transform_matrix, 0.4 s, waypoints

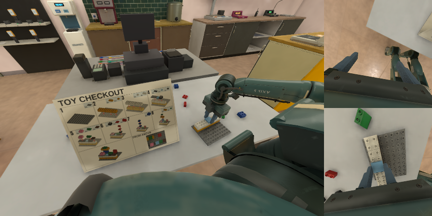R 311 -431 61, 1 -1 -100, -100 2 -1, 31. L 259 402 247, 1 0 -100, 0 -100 0, 110. Base. Head -29 45. Camera 98 -36 505, 63 -34 -70, -48 -88 0
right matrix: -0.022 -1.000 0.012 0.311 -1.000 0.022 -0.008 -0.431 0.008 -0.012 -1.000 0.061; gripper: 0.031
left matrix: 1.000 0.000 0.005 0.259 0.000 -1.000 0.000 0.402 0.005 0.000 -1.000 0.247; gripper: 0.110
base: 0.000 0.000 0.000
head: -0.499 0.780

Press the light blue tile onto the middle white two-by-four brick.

right matrix: -0.023 -1.000 0.006 0.311 -1.000 0.023 -0.002 -0.432 0.001 -0.006 -1.000 0.052; gripper: 0.000
left matrix: 1.000 0.000 0.002 0.261 0.000 -1.000 0.003 0.400 0.002 -0.003 -1.000 0.248
head: -0.497 0.779
